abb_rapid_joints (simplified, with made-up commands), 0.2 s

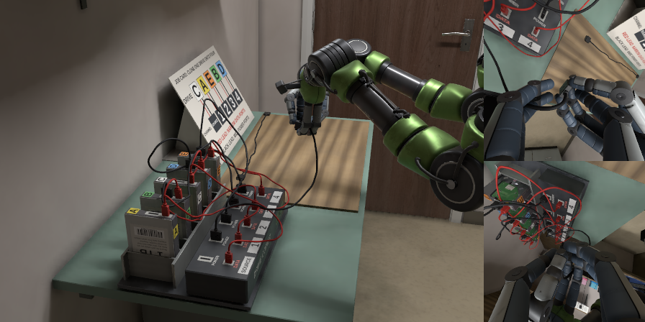R joints 24 -6 113 71 -73 150, 495 -181 238, 19 73 -66, -87 -18 -45, 12, tips 0 -17 146, 12 8 146, -12 17 147. L joints -38 9 107 25 -59 151, 487 -168 240, 21 -31 -93, 39 -84 37, 32, tips 0 25 145, 12 -24 146, -12 -24 147. Torso joints 777. Base. Camera 300 988 690, 25 -87 -43, -96 -27 -2
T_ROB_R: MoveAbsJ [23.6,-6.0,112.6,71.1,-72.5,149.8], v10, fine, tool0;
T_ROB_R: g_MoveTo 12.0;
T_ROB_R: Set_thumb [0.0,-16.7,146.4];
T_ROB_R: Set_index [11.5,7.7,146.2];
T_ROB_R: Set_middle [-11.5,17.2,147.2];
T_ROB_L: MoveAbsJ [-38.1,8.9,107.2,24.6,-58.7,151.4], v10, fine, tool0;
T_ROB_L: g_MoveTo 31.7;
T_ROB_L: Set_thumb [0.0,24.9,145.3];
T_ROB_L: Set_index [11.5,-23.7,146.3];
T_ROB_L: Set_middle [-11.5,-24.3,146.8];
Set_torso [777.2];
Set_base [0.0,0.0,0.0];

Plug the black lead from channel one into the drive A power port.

T_ROB_R: g_MoveTo 0.0;
T_ROB_R: Set_thumb [0.0,-11.4,144.9];
T_ROB_R: Set_index [11.5,7.7,146.3];
T_ROB_R: Set_middle [-11.5,8.3,144.4];
T_ROB_L: g_MoveTo 2.2;
T_ROB_L: Set_thumb [0.0,-3.3,139.3];
T_ROB_L: Set_index [11.5,2.9,136.9];
T_ROB_L: Set_middle [-11.5,-43.0,146.8];
Set_base [0.0,-0.1,0.0];
